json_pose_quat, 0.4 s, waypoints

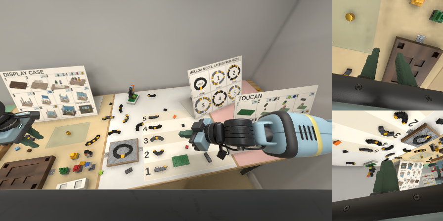R 397 -67 168, 38 64 -67, -86 51 1, 0. L 390 559 124, -1 0 -100, -98 -21 1, 30. Base. Head 0 48. Camera 149 0 589, 67 0 -74, 0 -100 0
{"right": {"position": [0.397, -0.067, 0.168], "rotation": [0.352, -0.450, 0.795, 0.204], "gripper": 0.000}, "left": {"position": [0.390, 0.559, 0.124], "rotation": [0.003, 0.779, -0.627, -0.001], "gripper": 0.030}, "base": [0.000, 0.000, 0.000], "head": [-0.001, 0.837]}

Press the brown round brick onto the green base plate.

{"right": {"position": [0.398, -0.067, 0.168]}, "left": {"position": [0.397, 0.677, 0.101], "rotation": [0.000, 0.782, -0.623, -0.004]}}
